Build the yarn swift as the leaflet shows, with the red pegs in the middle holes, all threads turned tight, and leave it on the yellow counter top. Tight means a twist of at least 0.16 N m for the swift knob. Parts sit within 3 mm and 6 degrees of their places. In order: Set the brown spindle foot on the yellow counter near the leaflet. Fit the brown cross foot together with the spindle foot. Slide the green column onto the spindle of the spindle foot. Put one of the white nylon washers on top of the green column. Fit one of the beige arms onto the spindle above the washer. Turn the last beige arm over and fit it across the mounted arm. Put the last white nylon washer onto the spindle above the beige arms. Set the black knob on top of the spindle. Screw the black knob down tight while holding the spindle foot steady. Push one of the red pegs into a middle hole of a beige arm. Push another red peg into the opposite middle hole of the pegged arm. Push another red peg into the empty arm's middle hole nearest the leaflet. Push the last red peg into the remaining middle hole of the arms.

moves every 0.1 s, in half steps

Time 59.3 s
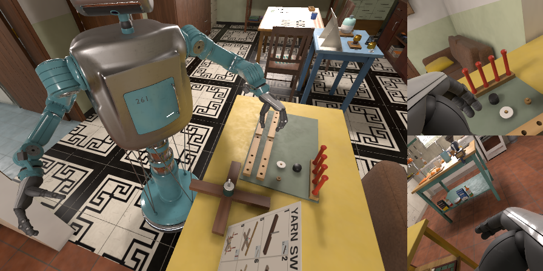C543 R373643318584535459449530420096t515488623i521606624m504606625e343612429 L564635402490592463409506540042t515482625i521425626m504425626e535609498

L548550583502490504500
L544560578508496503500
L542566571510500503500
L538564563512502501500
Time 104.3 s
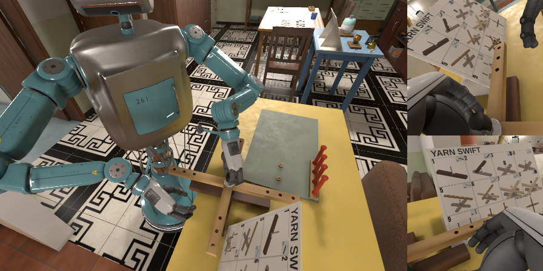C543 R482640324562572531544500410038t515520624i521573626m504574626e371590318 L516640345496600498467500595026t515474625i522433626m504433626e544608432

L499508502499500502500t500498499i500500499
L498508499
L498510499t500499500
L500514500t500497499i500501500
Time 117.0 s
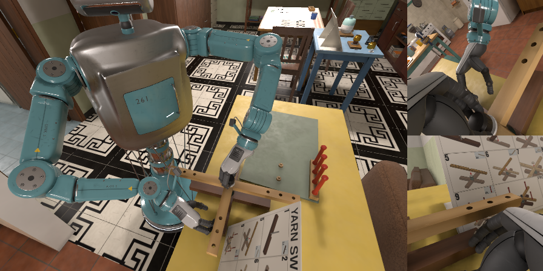C543 R497663323563572530544499410039t515520624i521574625m505574625e388604322 L516643345500600500566500575027t515475625i521433626m504434626e554569425

L501502498502558501500t501483495i499510496m500504497e485536476
Rm499500500 L500500500502580501500t502478493i499514495m500506497
Ri499499500 L500500500500592500500i500515496m500506498
Rm499500501 L500500500500594500500t501478493i500516495m500506498
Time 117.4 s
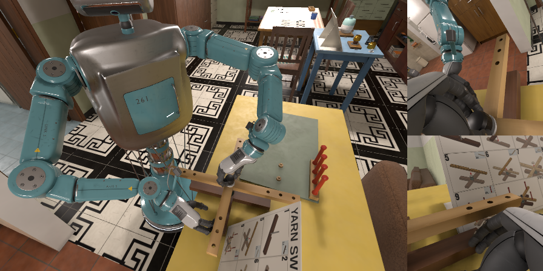C543 R497663322563572530544499410038t515520624i521574625m504574625e388604322 L516643345500600500595500532023t516472624i521433625m504434624e548577417

L501500498500594500500t501477493i500518495m501507498e432510417
L503500500500594500500i499517495
L503500500500594497500t502478493i499516495
L502500501500588497500t502480494i499514496m500506498
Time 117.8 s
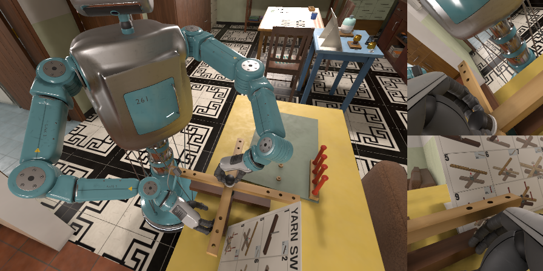C543 R497663322563572530544499410038t515520624i521574625m504573626e388604322 L517643345499600500594501465023t515472624i522434625m505435625e532580400

L500500500501556498500t501482495i499513496
Rm501501500 Lt501484495i499512496m500505498
Rm501501499 L503500500500504497500t501485496i499511497
Ri499500501 Lm500504499
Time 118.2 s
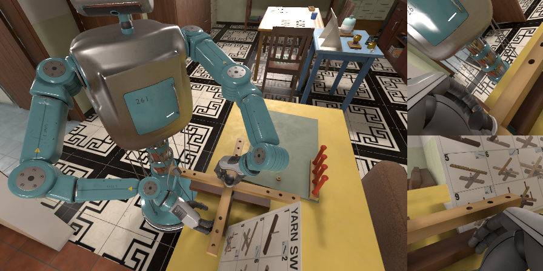C543 R497663322563572530544499410038t515520624i521574625m504573626e388604322 L516643345499600500582501443023t515473624i521434625m504435625e523581394

Lt501485496i499510497
Rm500502500 Lm500503499
Rm499500500
Ri499501500 Lt501486496
Rm500499500 L503500500
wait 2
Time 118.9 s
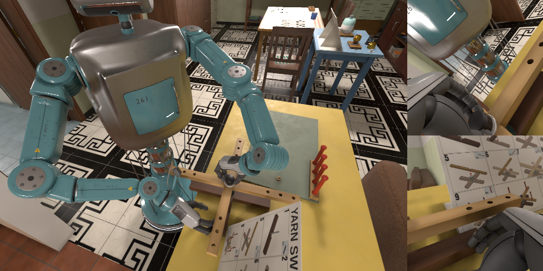C543 R497663322563572530544499410038t515520624i521574626m504574625e388604322 L517643345500600500582500443023t515473624i521434625m504435625e523580394

Lt501489497i500508498
Ri499501499 L503500500500498500500t500496499i500503499m500501499
L503500500500496500500t500501500i500499500m500499500
L503500500500492500500t500501500i500499500m500499500
L501500498500480500500t500502500i500498500m500498500
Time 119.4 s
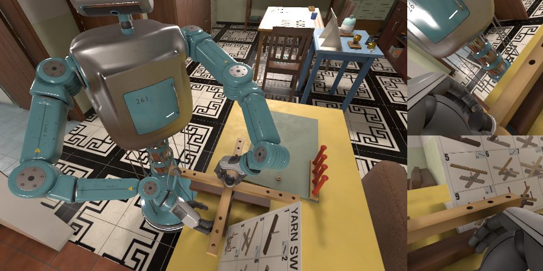C543 R497663323563572530544499410039t515520624i521574625m504573625e388605322 L517643345500600500585500447027t515474624i521432625m504433625e524580395

L500500500500466500500t500502500i500498500m500498500
L500500500500444500500t500506500i500495500m500494500e567492548
Ri498500501m500501501 L500500500500424500500m500494500
L500500500500414500500m500496500
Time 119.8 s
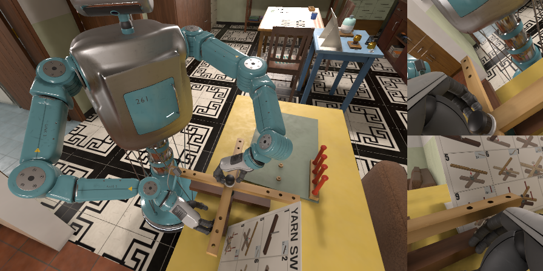C543 R497663323563572530544499410039t515520624i521574625m504574625e388604322 L517643345501600500599499489037t515479624i521427625m504427625e537579404

L498500499499414502500e570488577
Ri499500500 L498500499499414502500
L498500499499414502500
Ri499500500 L498500499499414502500e538466556
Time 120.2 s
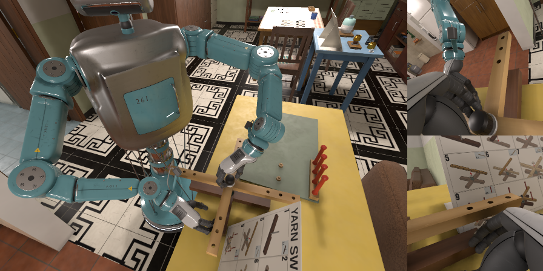C543 R497663323563572530544499410039t515520624i521574625m504574626e388604322 L517643345501600500587499550039t515480624i521426625m504426625e550576419

L498500499499420502500
L498500499499448502500
Ri499499500m499500499
hold
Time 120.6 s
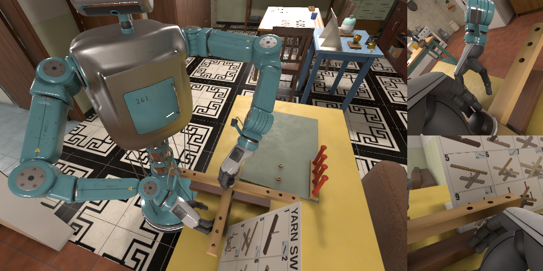C543 R497663323563572530544499410038t515520624i521574625m504574625e388604322 L516643345500600500568500574039t515480624i521426625m504426625e553569425

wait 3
Rm501500500
hold
L498500499
Rm500500501
hold
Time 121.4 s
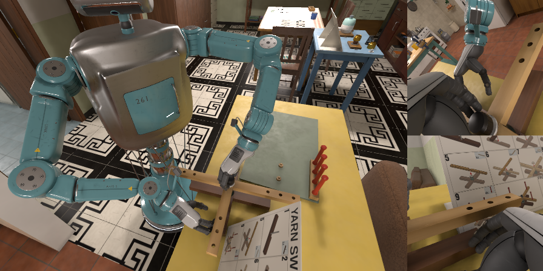C543 R497663323563572530544499410038t515520624i521574625m504574626e388604322 L516643345500600500568500574039t515480624i521426625m504426625e553570425

hold
Lt500495500i500505500m500505500
L500502500500502500500t500490500
L500502500500504500500t500495500i500505500m500505500
Rm500501500 L501500498500508500500t500496500i500506500m500505500
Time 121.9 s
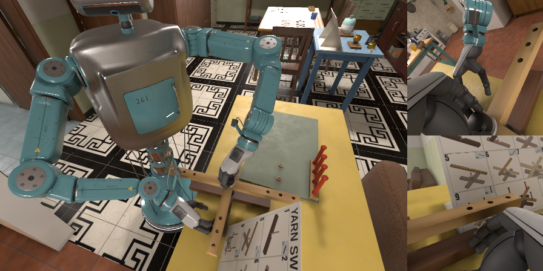C543 R497663323563572530544499410038t515520624i521574625m504574626e388604322 L516643345500600500569500572028t515474624i521431626m504432625e553570425

Ri500500501 L501500498500520500500t500501500i500503500m500502500
L500502500502534501500t501491498i500506498m500502499
L502502501502556501500t501481494i500511496m501504498
Ri499500500 L503500500500576500500t502475492i499514495m501506497e469528454
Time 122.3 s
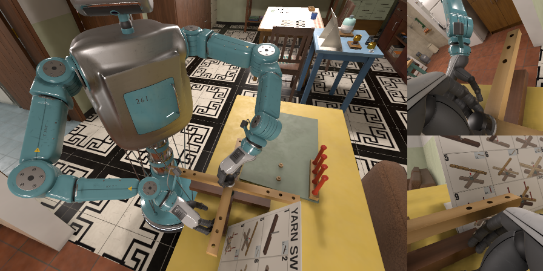C543 R497663322563572530544499410039t515520624i522573626m504574626e388604322 L516644345500600500588500547023t516472624i521434625m504433625e551575422

L501500498500584500500t501479494i499512497
L500500497500586500500t501478492i499514495m500507497
Rm500499500 L501500498500586500500
L501500498500586500500t500479493i499514496
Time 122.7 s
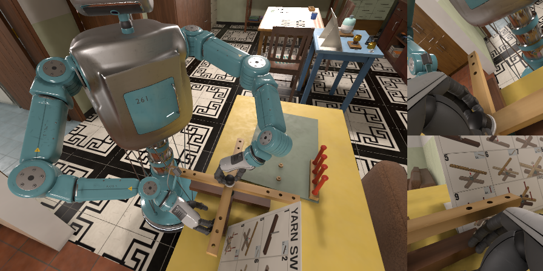C543 R497663322563572530544499410038t515520624i522573626m504574626e388604322 L517644345500600500599500486022t516471623i521434625m504434624e540580408

L500500497500586500500t500480494
Ri498501499 L500500497501582498500
L500500497500552497500
L500500497500520497500t499482494i500512496m501506498
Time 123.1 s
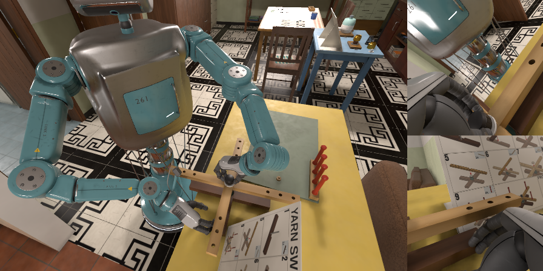C543 R497663323563572530544499410038t515520624i521574625m504573626e388604322 L516644345499600500583501444022t517471624i521434625m504434624e523581395

Rm500501500 L501500498t499483494
Lt498484495i500511497m500505499
Lt498490497i500507498m500503499
Ri499500501 Lt499495499i500503499m500502499
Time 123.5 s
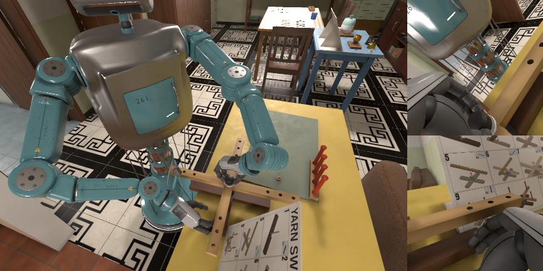C543 R497663323563572530544499410039t515520624i521574625m504573625e388604322 L517644345500600500582500443024t516472624i522433625m504433625e523581394

Lt501500500i499500500m501500500
Ri499499501 L501500498500496500500t500501500i500499500m500499500
L501500498500494500500t500501500i500499500m500499500
L500500500500486500500t500501500i500498500m500498500e521492508
L500500500500474500500t500502500i500498500m500497500
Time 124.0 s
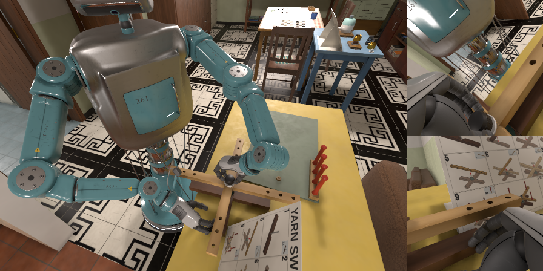C543 R497663322563572530544499410038t515520624i521574626m504574626e388604322 L516643345500600500585500448028t516474624i522431625m504431625e525580395

Ri499500500 L500500500500456500500t499506500i500494500m500495500
L500500500499434502500t499506500
L502502501500418500500i500497500e582494571
L500500500499414502500
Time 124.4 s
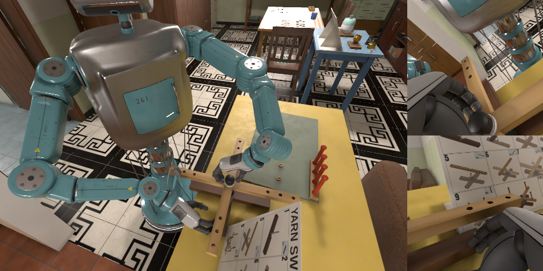C543 R497663322563572530544499410038t515520624i521574626m504574626e388604322 L517644345501600500599499489038t515480624i522426625m504427625e539579407

L498500499499414502500
L500500500499414502500e554482571
L501500498499414502500
L501500498499414502500
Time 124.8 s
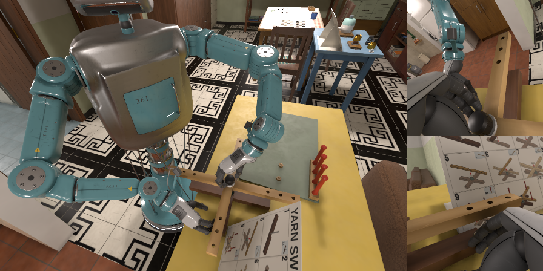C543 R497663322563572530544499410039t515520624i521574626m504574626e388604322 L516643345501600500587499550039t515480624i522426625m504426625e551575421

Ri499500499m500500499 L498500499499432502500e520458530
L498498499499466502500
hold
Ri499500500 L501502498
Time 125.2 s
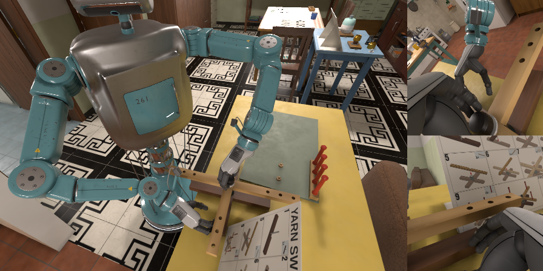C543 R497663323563572530544499410039t515520624i521574625m504574624e388605322 L516643345500600499567500574039t515480624i522426625m504426625e553569425

Rm500500501 L500502500502500501500
hold
Lt500497500i500502500m500502500
Ri499499501 L498500499500502500500t500495500i500508500m500508500
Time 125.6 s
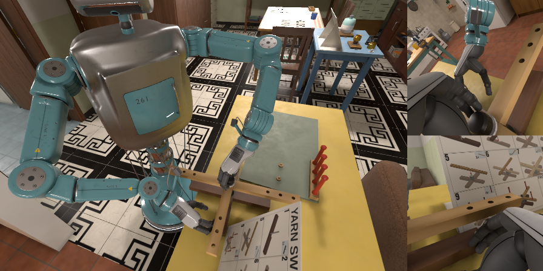C543 R497663323563572530544499410039t515520624i521574625m504574625e388605322 L516643345500600500567500574038t515480624i522427625m504427625e553570425

Li500510500m500505500
L500502500500504500500t500496500i500505500m500505500
L501502498500508500500t500497500i500504500m500504500
L501500498500520500500t500498500m500501500
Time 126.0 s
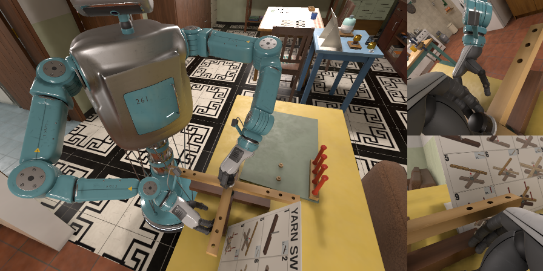C543 R497663322563572530544499410038t515520624i521574626m504574625e388604322 L516643345500600500570500571027t516475624i522434625m504434625e553571425

L500500500500534500500t500492498i499507498m500501499
L503502500500556500500t500486496i499510497m500503498
L503502500500576500500t500485496i499510497e469528454
L501500498500584500500t500485496i499512497m500504499
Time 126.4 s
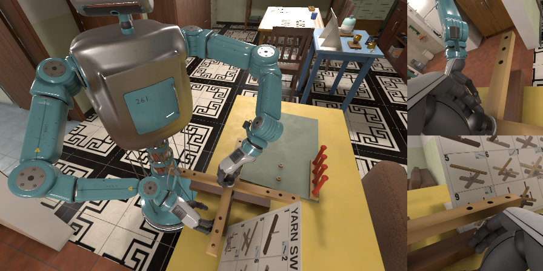C543 R497663322563572530544499410038t515520624i521574626m504574625e388604322 L516643345500600500592500540023t516473624i521435625m504434624e550577419

L501500498500586500500t500483495i499513495m500505498
L501500498500586500500t500480494i499515495
L502500497501586498500m500505498
L502500497501588498500
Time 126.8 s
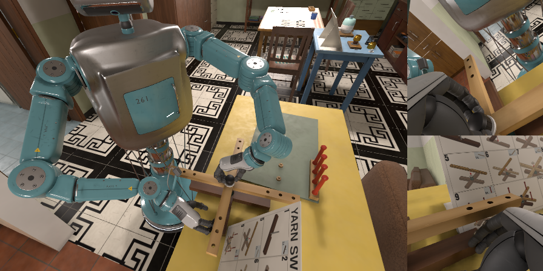C543 R497663322563572530544499410038t515520624i521574626m504574625e388604322 L516644346499600500598501479023t516473624i521436625m504435624e537580404

L501500496501582498500
Ri499500499 L500500497500552497500
Lt500482494i500514495
hold
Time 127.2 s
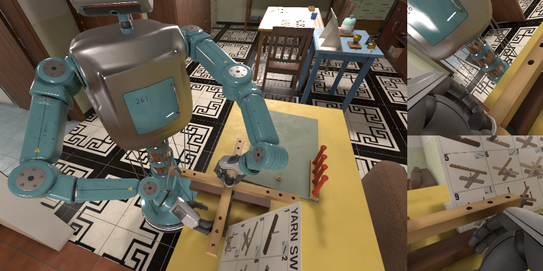C543 R497663322563572530544499410038t515520624i521574625m504573625e388604322 L516644345500600500582500443022t516473624i521436625m504435624e524581395

L500500497500500500500
hold
Ri499500501m500501500
Lt500491498i499507498m500502499
Ri499499501 Lt500500501i499500500m500501500
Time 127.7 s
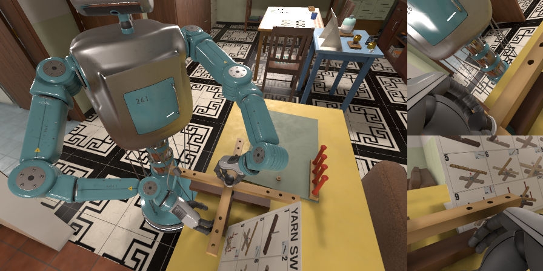C543 R497663322563572530544499410039t515520624i521574625m504574625e388604322 L516644345499600500582500443023t516474624i522436625m504435624e523581395

L501500498501496498500t500501500i500499500m500499500
L501500498501494498500t500501500i500498500m500498500
L501500498500486500500t500501499i500498500m500497500e518492509
L501500498500474500500t500502500i500498500m500497500
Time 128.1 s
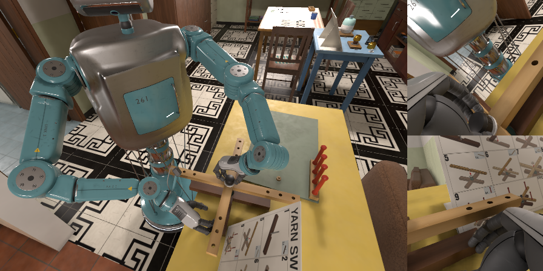C543 R497663322563572530544499410039t515520624i521574626m504574625e388604322 L516643345500600500586500450028t516476624i521433625m504432624e525580395

L500500500500454500500t499505500i500493500m500495500
L500500500500434500500m500495501
L502500501500420500500t499503501e581494576
Ri499500499 L500500500499414502500
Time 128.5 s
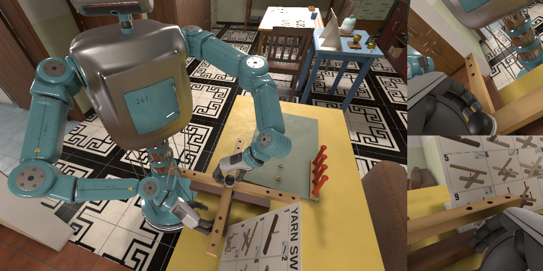C543 R497663322563572530544499410039t515520624i521573626m504574625e388604322 L516643345501600500600499497039t515481624i521427625m504427625e539579406

L498500499499412502500e565486576
L498502499499412502500
L500500500499414502500
L501500498499414502500e533458550
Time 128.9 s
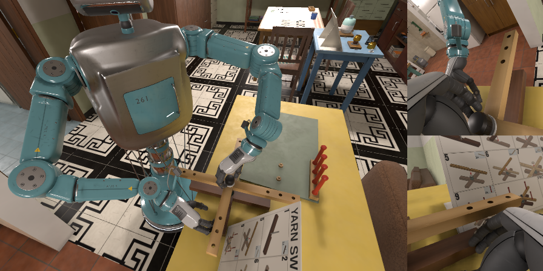C543 R497663323563572530544499410039t515520624i521574625m504574625e388604322 L516644345500600500582500557039t515480625i521426625m504427625e551576421

Ri498499500 L501500498499432502500
L498500499499466502500
Ri498499501
Rm500499500 L501500498
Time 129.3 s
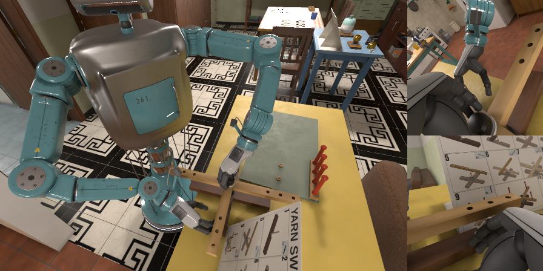C543 R497663322563572530544499410039t515520624i521574626m504574625e388604322 L516643345500600500567500574039t515480625i521426625m504427625e553570425

hold
Ri499499500 Lt500495500i500502500m501503500
Rm500501500 Lt500493500i500508500m501505500
Rm500501500 L501500498500502500500t500493500i500509500m500505500
L501500498500506500500t500494500i500505500m500505500
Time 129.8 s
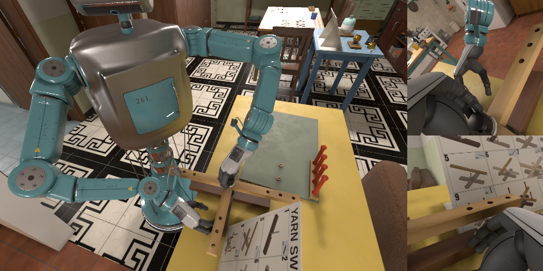C543 R497663322563572530544499410038t515520624i521574626m504574625e388604322 L516643345500600500568500573028t515475625i521433625m504431625e553570425

L501500498500508500500t500498499m500502500
L501500498500520500500t501490497i499505498m500502499
L500502500500534500500t501481495i499511497m500504498
L500502500500556500500t501478493i499514495m500506497
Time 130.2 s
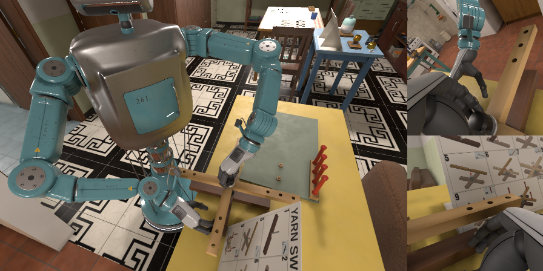C543 R497663322563572530544499410038t515520624i521574626m504574625e388604322 L516643345500600500578500563024t516473624i521433625m504434625e552573424

L500500500501576498500t501478493i499515496
L501500498500584500500i499516495m500506498e458522436
L501500498500586500500
Ri499500500 L501500498500586500500t501480494i500515496
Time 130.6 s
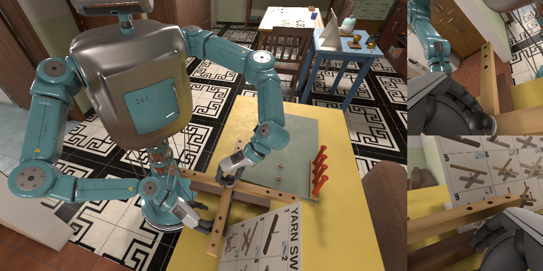C543 R497663322563572530544499410038t515520624i521573625m504574625e388605322 L516643345500600500600500510023t516472624i520433625m504434624e544579412

Ri500500499 L501500498501588498500t501481494
L501502498501588498500
L501502498501580498500t500482495i499513496m501505499
Ri499500500 L500500500500550497500t500483495m501504499
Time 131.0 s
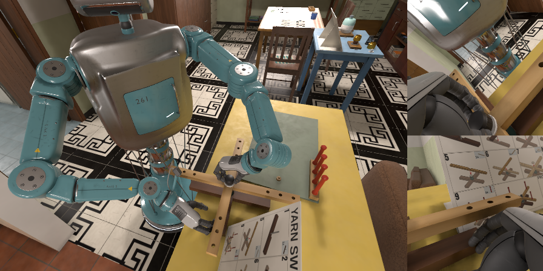C543 R497663322563572530544499410039t515520624i522574625m504574625e388605322 L516643345499600500587501450023t515472624i521434625m504434625e526581396

Ri499499501 L500500500500520497500t500484496i499512497
Lt500485496i500511497
Lt500490497i500508498m500502499
Li500507498
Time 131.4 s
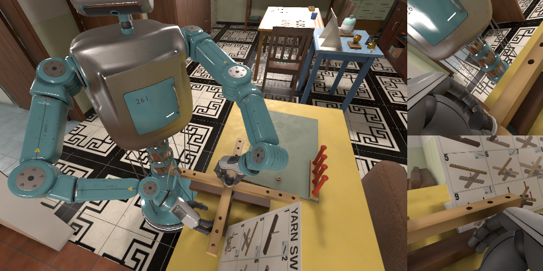C543 R497663322563572530544499410038t515520624i521573625m504574625e388604322 L516643345500600500582500443024t515473624i521434625m504434625e523581394

Lt500495499i500504499m500501500
Lt500499500i499500500m500501500
L503500500500496500500t500501500i500499500m500499500
L503500500500494500500t500501500i500498500m500498500
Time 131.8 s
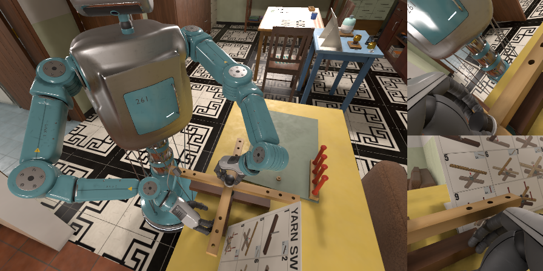C543 R497663322563572530544499410038t515520624i521574625m504574625e388604322 L517643345500600500583500445027t515475625i521432626m504433625e524581395

Ri498500500 L500502500500486500500t500501500i500498500m500497500e517492508
L500502500500474500500t500502500i500497500m500497500
L502500501500456500500t500506500i500495500m500494500
L500500500500434500500
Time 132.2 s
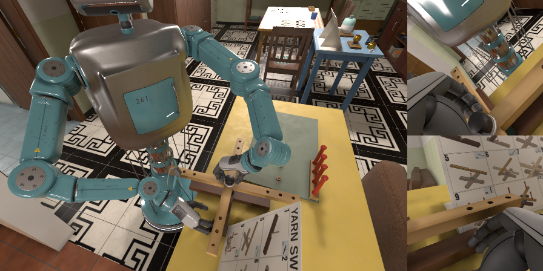C543 R497663322563572530544499410038t515520624i521574625m504574625e388604322 L516644345501600500594499467035t515479625i521428626m504428625e531579399

L500500500500418500500t500503500i500497500
Ri499500500 L500500500499414502500e577492578
L498500499499414502500
L498500499499414502500
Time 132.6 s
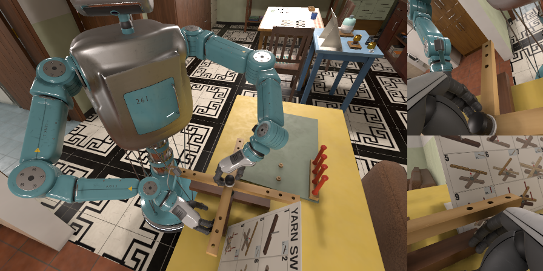C543 R497663322563572530544499410039t515520624i521574625m504574625e388604322 L516644345501600500596499528039t515480625i521426626m504426625e546578414

L500500497499414502500e543472562
L501500498499414502500
L500500500499432502500
L498498499499466502500
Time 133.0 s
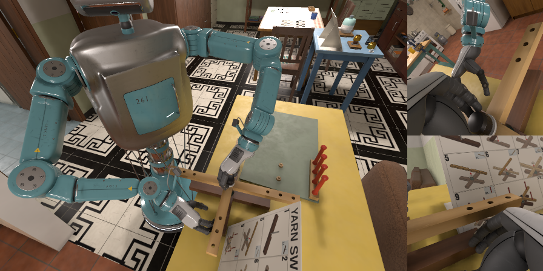C543 R497663322563572530544499410039t515520624i521574625m504574625e388604322 L516643345500600500569500573039t515480625i521426626m504426625e553571425

hold
hold
hold
Lt500495500i500503500m500503500
L498502499500502500500t500493500i500506500m500505500
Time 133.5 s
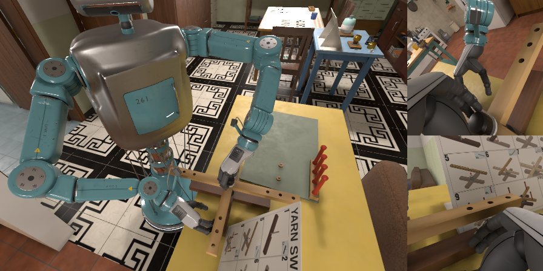C543 R497663322563572530544499410039t515520624i521574625m504574625e388604322 L516643345500600500568500574035t515478625i521428626m504428625e553570425

L498502499500504500500m500505500
L501500498500508500500t500495500i500506500m500505500
L503500500500520500500t500500499i500505500m500505500
L501502498500534500500t500498500i500501500m500500499
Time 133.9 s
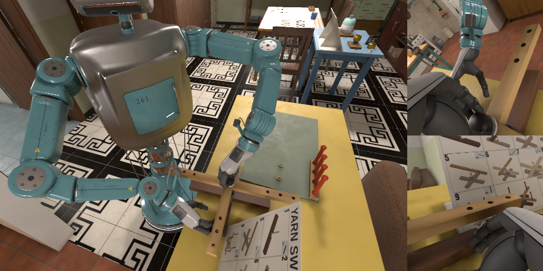C543 R497663322563572530544499410039t515520624i521574625m504574625e388604322 L516643345500600500575500566027t515475625i521433626m504433625e553572424

L501502498500556500500t501489497i500507498m500501499e482528471
L502502501500576500500t501480494i499512496m500504498
L502500501500584500500t501476492i499515495m500506498
L501500498502586501500t500479493
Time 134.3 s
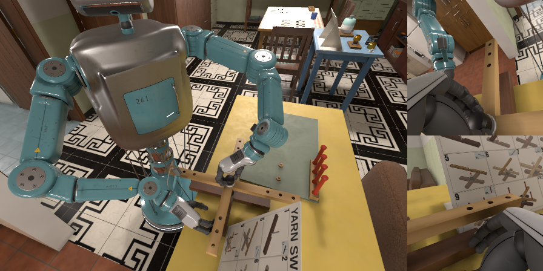C543 R497663322563572530544499410039t515520624i521574625m504574625e388604322 L516644345500600500598500518022t516471624i521434625m504434624e547578416

Ri500499500 L500500497501588498500m501507498e433506420
L500500497501588498500
L501500498501586498500t500480494
Ri499500500 L501500498501580498500t500481494m500506498
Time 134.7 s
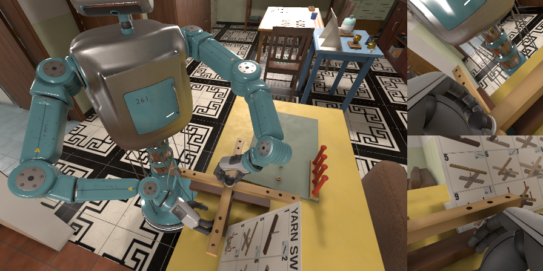C543 R497663322563572530544499410038t515520624i522574625m504574625e388604322 L516644345499600500590501457022t516472624i521434625m504434625e532580400

L500500497501552498500i500513496m500505498
Lt499482495
Lt499483495i499512496
hold
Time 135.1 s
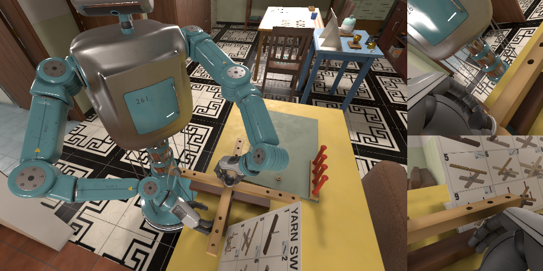C543 R497663322563572530544499410038t515520624i521574625m504574625e388604322 L516644345499600500582501443023t516472624i521435625m504434624e522581394

Lt499489497i499508498m500503499
Lt499495499i500504499m500501500
L501500498t500499500i501500500m500501500
L501500498498498499500t500501500i500499500m500499500
Ri498500501 L500500500500494500500t500501500i500499500m500498500
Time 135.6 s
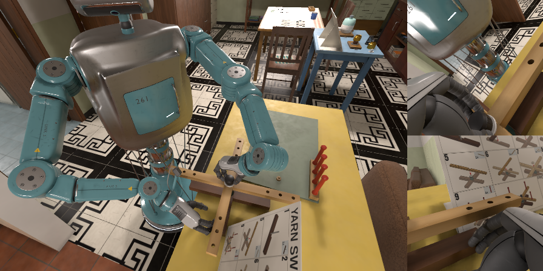C543 R497663322563572530544499410039t515520624i521574625m504574625e388604322 L516644345500600500583500444026t516474624i522433626m504433625e523581394

L500500500500486500500t500502500i500498500m500497500
L500500500500474500500t500502500i500497500m500497500
L501500498500454500500t499506500i500494500m500495500e556492539
Ri499500500 L503502500500432500500
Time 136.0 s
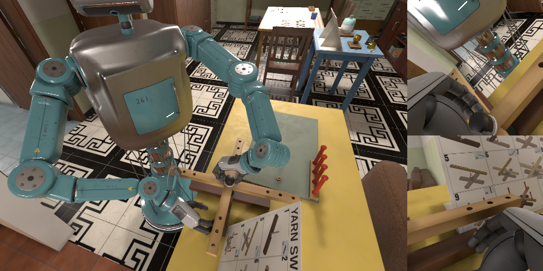C543 R497663322563572530544499410038t515520624i521573626m504574625e388604322 L516644345500600500592500461032t516477624i521430626m504429625e531580399

L502500501500420500500
L499500502499414502500t500501500e576492579
L498500499499414502500
Ri499501499 L500500500499414502500
